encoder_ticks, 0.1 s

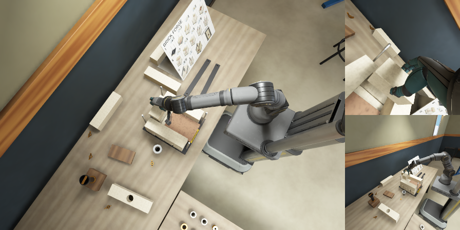R joints -50 29 -16 85 -24 41 52, 525 281 219, 0 -4 -100, 100 -1 0, 51, tips 13 8 105, 18 72 105, 4 72 105. Torso joints 580. Base. Camera 302 531 1243, 14 -23 -96, -86 -51 0
1481,2376,1861,3011,1772,2515,2639,51,13,8,105,18,72,105,4,72,105,580,0,0,2048

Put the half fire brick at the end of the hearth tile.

1478,2384,1859,3017,1767,2503,2648,36,14,35,100,17,55,103,3,62,104,580,0,0,2048
